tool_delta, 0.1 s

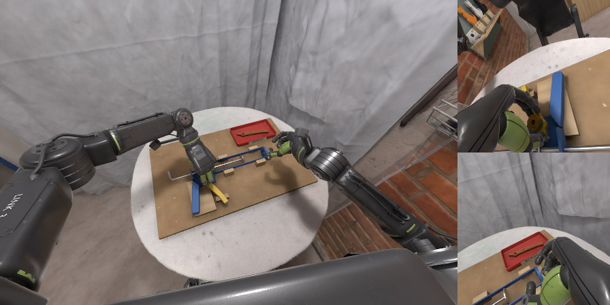R 147 477 399, -68 67 31, 42 1 91, 18, tips 17 24 106, 17 70 108, 6 44 74, -10 40 66, -22 39 59. L -98 560 322, -1 100 0, -64 -1 77, 31, tips 14 -23 124, 24 -69 125, 7 -70 125, -10 -42 57, -22 -42 51. Base. Head -9 52. Camera 626, 0 79 61, 100 0 0

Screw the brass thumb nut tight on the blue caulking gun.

R500500500500500500501t500500500i499500500m500500499r500500500l500500499 L500499500501500444501t500500500i500499500m500500500r500502505l501502504 E499500
